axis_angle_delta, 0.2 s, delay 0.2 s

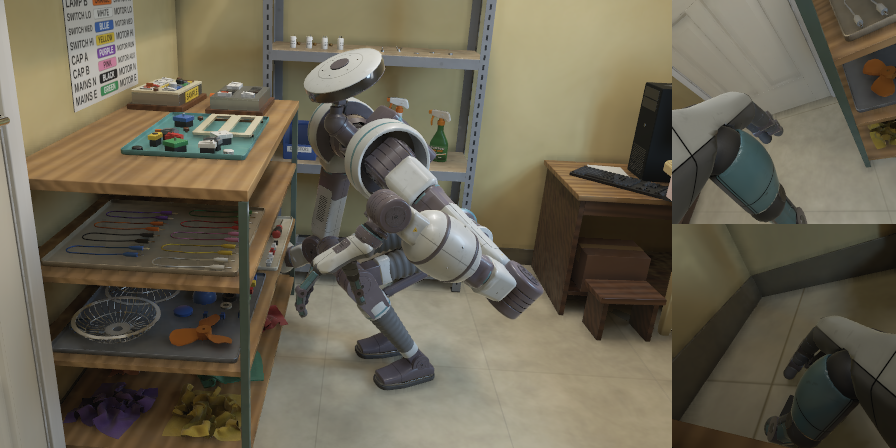R 533 -818 45, 74 -20 -64, -34 -93 -10, 36, tips 21 19 153, 21 97 154, 9 55 93. L 460 575 615, 0 0 -100, -100 0 0, 119, tips 21 14 152, 30 -130 154, 6 -130 154. Base. Camera 896 1788 1308, -32 -88 -36, -94 32 4

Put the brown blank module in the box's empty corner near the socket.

right position: -0.1 0.4 -0.9; rotation: 0.26 0.96 0.07 4.2; gripper: 3.6; thumb: 0.0 0.0 0.0; index: 0.0 0.0 0.0
left position: 0.0 0.0 0.0
base: 0.0 0.0 0.0
